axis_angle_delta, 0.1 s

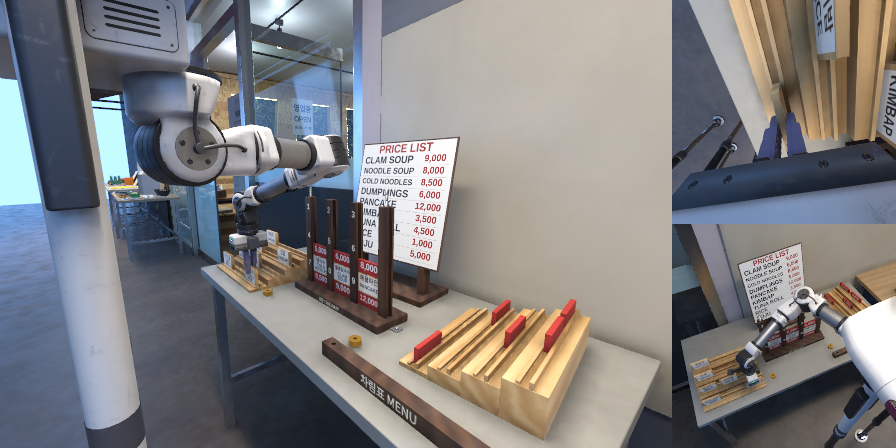R 500 429 59, 1 1 -100, 100 1 1, 9. Base. Camera 131 -537 391, 59 79 -18, 80 -60 -1

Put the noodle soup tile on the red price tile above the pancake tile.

position: 0.2 -0.5 3.5; rotation: 0.65 -0.74 -0.18 0.1; gripper: 0.0
